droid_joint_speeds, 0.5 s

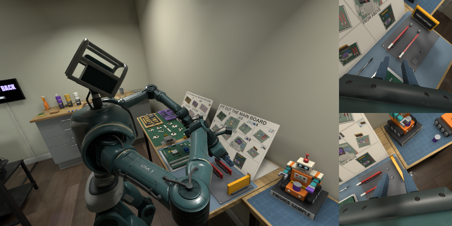R joints 77 63 -76 122 -127 86 76, 490 -288 182, 54 -17 -83, -30 -95 0, 35. L joints 100 20 -115 96 -94 34 19, 507 -50 128, 28 -50 -82, -87 -49 0, 32. Torso joints 437. Base. Camera 110 -732 643, 29 89 -36, 92 -36 -13

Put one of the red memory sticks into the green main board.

[-0.05, 0.25, 0.05, -0.15, 0.04, -0.15, -0.14, 0.68, -0.40, -0.41, 0.35, -0.71, 0.63, 0.28, -1.35, 0.71, 0.001, 0.000, 0.000, 0.000]
